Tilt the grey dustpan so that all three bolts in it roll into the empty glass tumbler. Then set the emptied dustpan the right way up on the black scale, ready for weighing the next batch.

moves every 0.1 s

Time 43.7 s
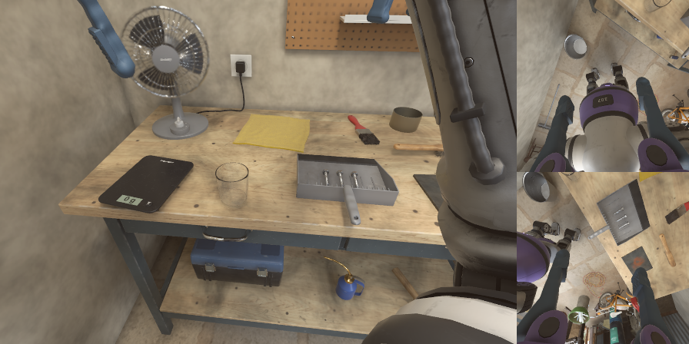C537 R556513367500600500577500564100e515473300 L461518301500600500578500563100e423478233

R500500500500500500490
R503507501500501501500
R508517503501504502481
R515529505501506503500
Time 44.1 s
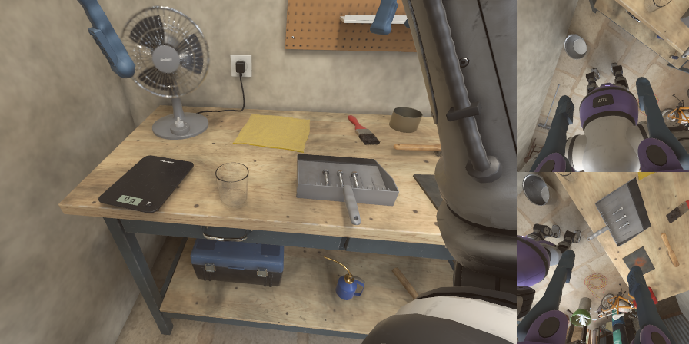C537 R558519368498600501580501560081e516474301 L461518301500600500578500563100e423478233

R520540507502508504485e507503513
R522545508502510504500e510503516
R522545508502510504490e512504519
R523545508502510505500e514505521
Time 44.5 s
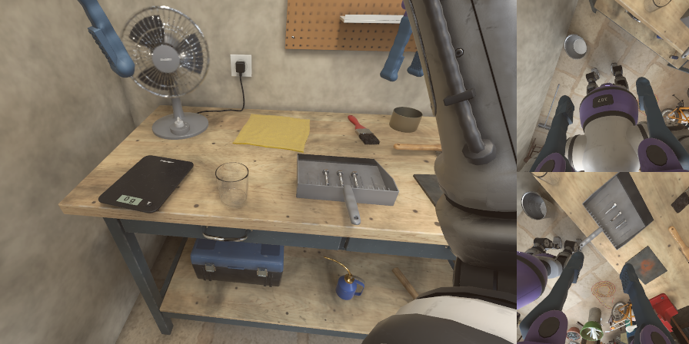C537 R568538372491600504587506549061e520475308 L461518301500600500578500563100e423477233

R523545508502511505491e516506523
R523545508503511505500e519507523
R523545507503511505490e521507523
R522545507503512505500e524509523
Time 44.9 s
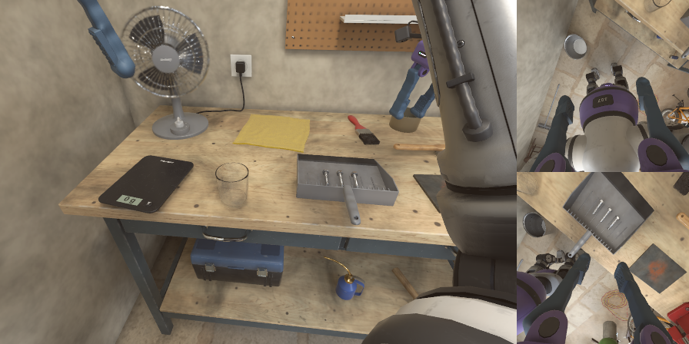C537 R578559375484598510594512533042e528479319 L461518301500600500578500563100e423478233

R521545508503513506491e527510523
R520546507503513506500e529513523
R520547508503514506500e531514522
R517546508503515507500
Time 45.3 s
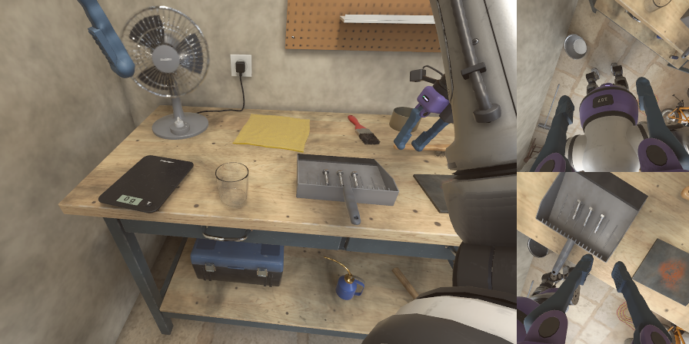C537 R587579379477596518597521513033e542484329 L461518301500600500578500563100e423478233

R513544508504516507500
R508537506504514506500
R504526504503510505500
R502514503501506503500
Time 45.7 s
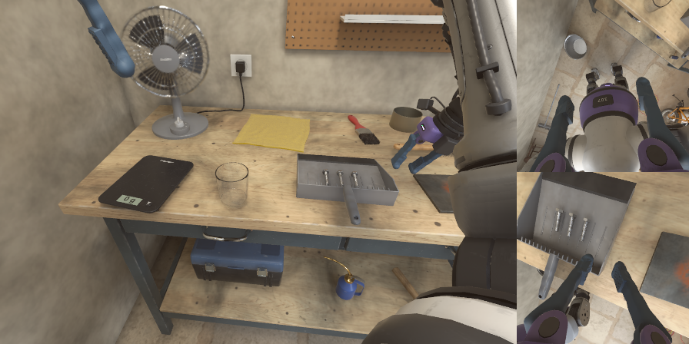C537 R590594381472592526595530496033e553490336 L461518301500600500578500563100e423478233

R500505501500503501500
hold
hold
R500501500
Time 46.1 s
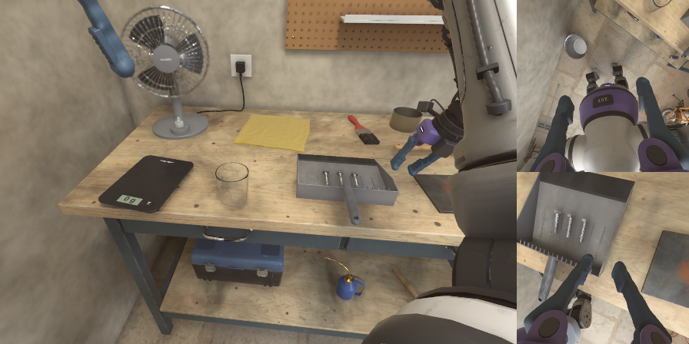C537 R590595381472592527595530495033e553491336 L461518301500600500578500563100e423478233

R497507503
R494514505
R496522505
R499528505e513513509
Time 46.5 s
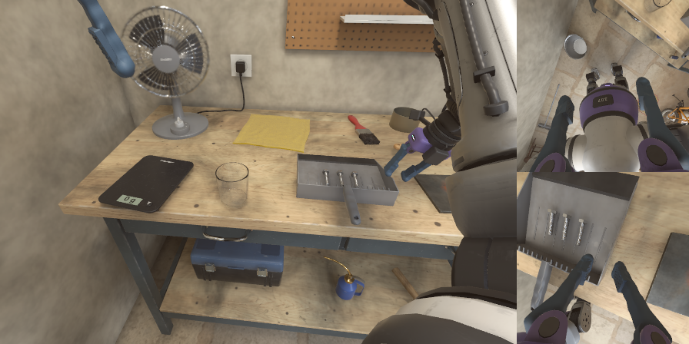C537 R589600383472592526595530495033e554494339 L461518301500600500578500563100e423478233

R501529505
R501525503
R500518502
R499511502
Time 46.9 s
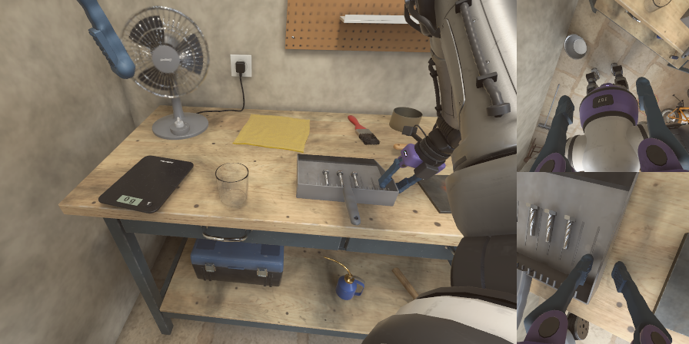C537 R589612385472592526595530495033e559500342 L461518301500600500578500563100e423478233

R500505501
hold
R500500500
R500500500501499500468
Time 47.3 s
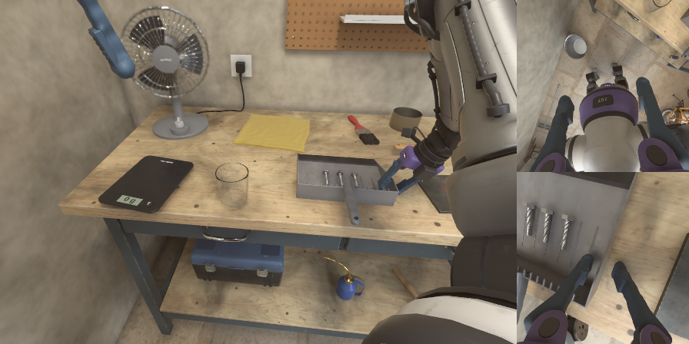C537 R589613385472592527595530495033e560501343 L461518301500600500578500563100e423478233

hold
R500500500500500500500
hold
hold
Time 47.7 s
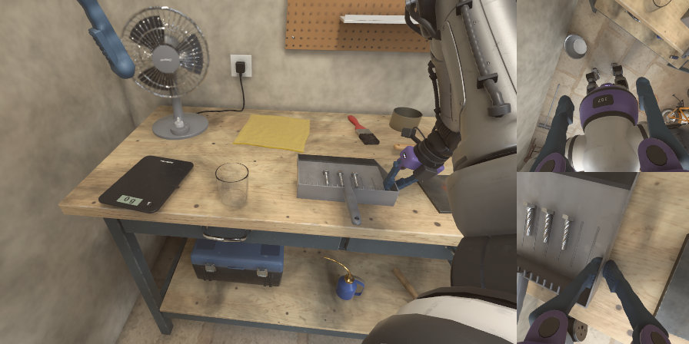C537 R589613385472592527595530496003e560501343 L461518301500600500578500563100e423478233

hold
hold
hold
R500492500
R500481500
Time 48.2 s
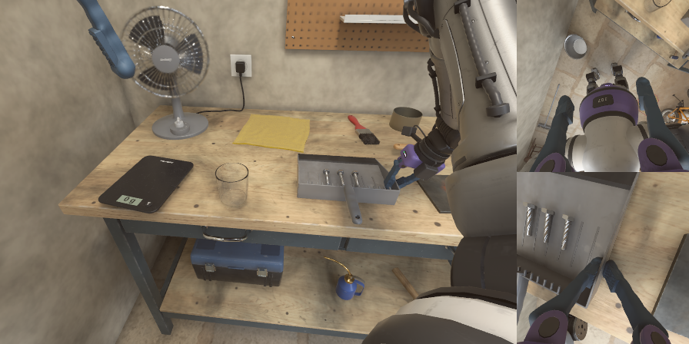C537 R589611385473593526596529496003e559500342 L461518301500600500578500563100e423478232

R499466501502499500500
R500452501503497500500
R501446505502492498500
R501448509501488496500e485482485
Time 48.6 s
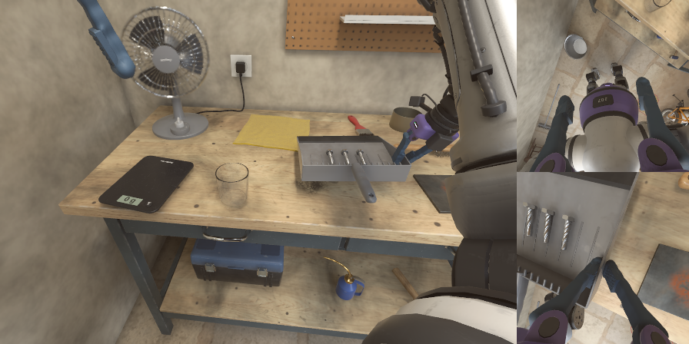C537 R589591386475593526597525505003e551492337 L461518301500600500578500563100e423478233

R499454513501485494500e488486488
R498460514501484494500
R495464515502484494500
R492469516502484494500
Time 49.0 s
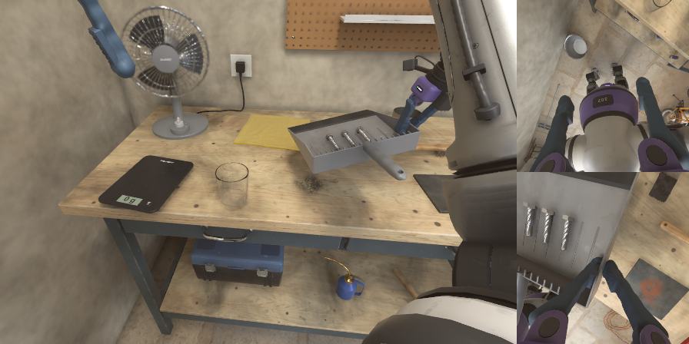C537 R588573393480595522595513529003e545487333 L461518301500600500578500563100e423478233

R488473517503483494500
R486476517503483494500
R483479516503484494500
R480482516504484495500
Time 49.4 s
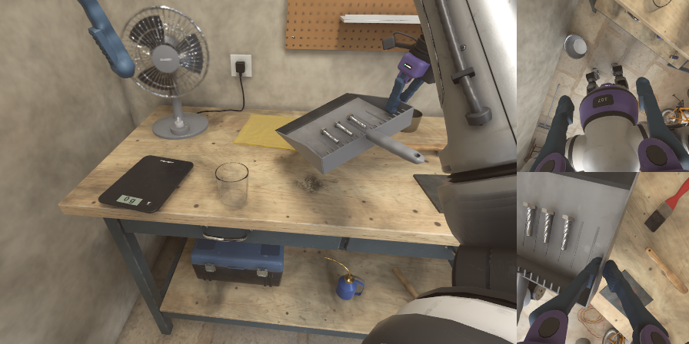C537 R582565399485597521586503551003e539486331 L461518301500600500578500563100e423478233

R477484516504483495500
R475484516504483496500e492496494
R472483514504484496500e491495493
R470482513505484496500e488496492
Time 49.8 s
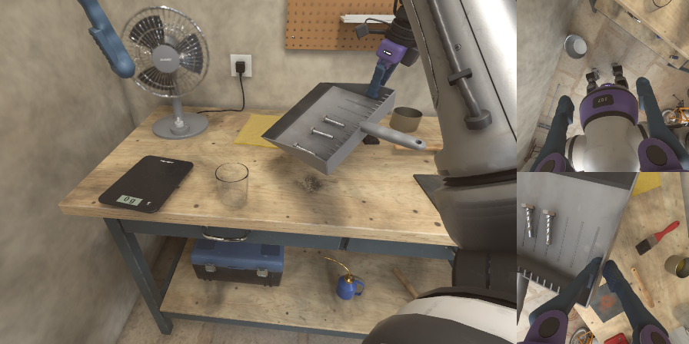C537 R569557407489596525568489573003e534485329 L461518301500600500578500563100e423478233

R467482512504483496500e486497492
R464483511504483496500e486497492
R462483510504484496500e485497490
R463484508504485497500e486497489
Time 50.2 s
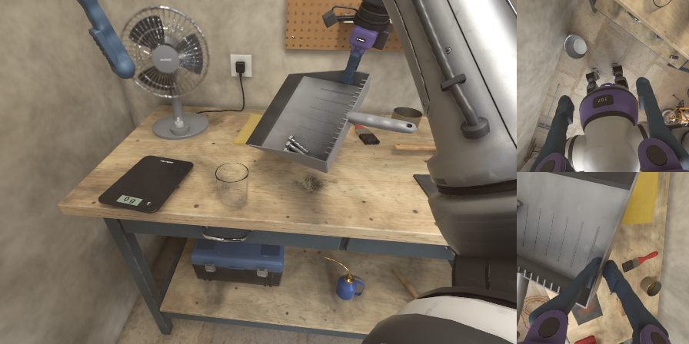C537 R553550412490595529545478586003e526484325 L461518301500600500578500563100e423478233

R469487505504487498500e490496490
R478491502503490499500e494497492
R489495500e498498496
R496498500e501499499
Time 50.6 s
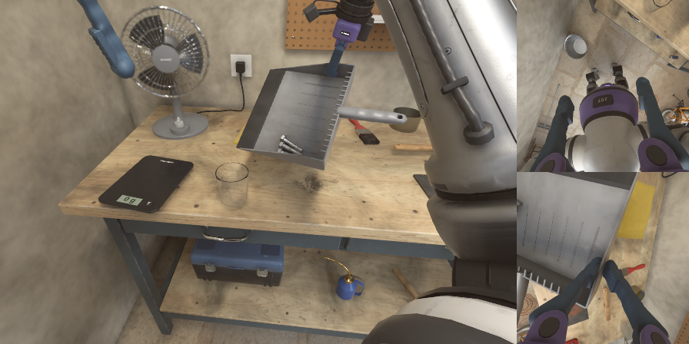C537 R545547413490594532534473590003e522483321 L461518301500600500578500563100e423478233

Re502500500
hold
R500498497498499500500
R498498489497499498500
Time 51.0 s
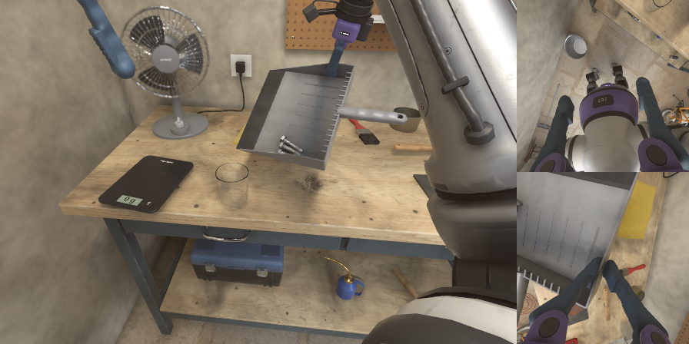C537 R545547412490594531533473590003e522483321 L461518301500600500578500563100e423478233

R495497480495500495500
R491497472494501491500
R488497470493500489500
R486498482493500489500e476508488
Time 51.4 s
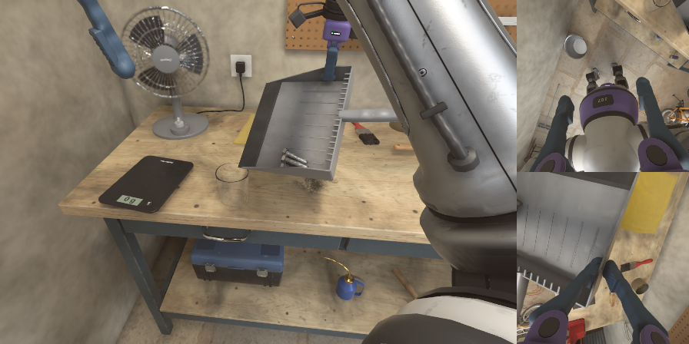C537 R541546401505597525530475592003e512483314 L461518301500600500578500563100e423478233

R485497496493500491500e484512499
R486497504493500492500e488515504
R486495506494500492500e491514507
R486493506495500492500e493513506
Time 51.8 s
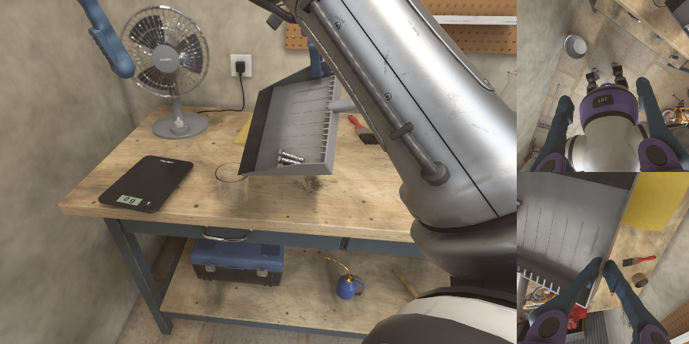C537 R534545403518597517526478594003e505490315 L461518301500600500578500563100e423478233

R486493506495500492500e495514508
R485494507495500492500e497514509
R485493507495500492500e498514510
R485493507495500492500e500514511
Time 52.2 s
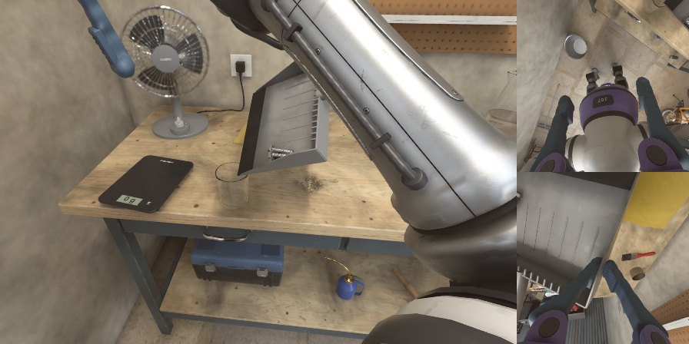C537 R528542406531594511524481595003e503496319 L461518301500600500578500563100e423477233

R486494507495500493500e502515513
R487495506496500494500e503514513
R489496505496500495500e504512511
R494497503497500497500e504507507
